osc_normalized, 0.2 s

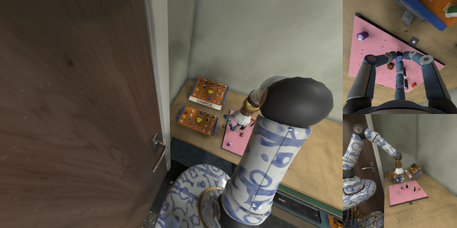R 490 3 53, 0 0 -100, 100 0 0, 15, tips 0 -16 146, 13 8 146, -13 8 146. Base. Camera 6 183 678, 53 25 -81, 43 -90 0

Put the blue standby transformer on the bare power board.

[-0.091, 0.224, 0.124, 0.000, 0.000, 0.000, 1.00, 0.000, 0.000, 0.000, 0.000, 0.000, 0.000, 0.000, 0.000, 0.000, 0.000, 0.000, 0.000]
